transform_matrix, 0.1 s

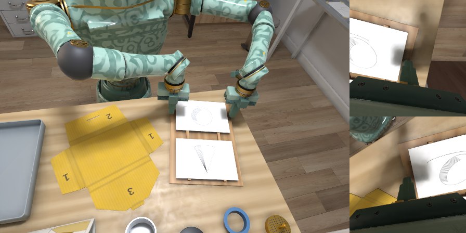R 449 70 813, 12 -2 -99, 44 90 3, 0. L 555 290 815, 9 -7 -99, 43 90 -2, 0. Base. Camera 877 -203 1479, -48 33 -81, 43 90 11
right matrix: -0.892 0.436 0.117 0.449 0.436 0.899 -0.023 0.070 -0.115 0.031 -0.993 0.813; gripper: 0.000
left matrix: -0.897 0.433 0.092 0.555 0.428 0.901 -0.070 0.290 -0.113 -0.024 -0.993 0.815; gripper: 0.000
base: 0.000 0.000 0.000

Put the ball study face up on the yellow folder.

right matrix: -0.893 0.434 0.123 0.455 0.435 0.900 -0.020 0.071 -0.119 0.036 -0.992 0.805
left matrix: -0.897 0.432 0.095 0.558 0.427 0.901 -0.071 0.285 -0.117 -0.023 -0.993 0.808
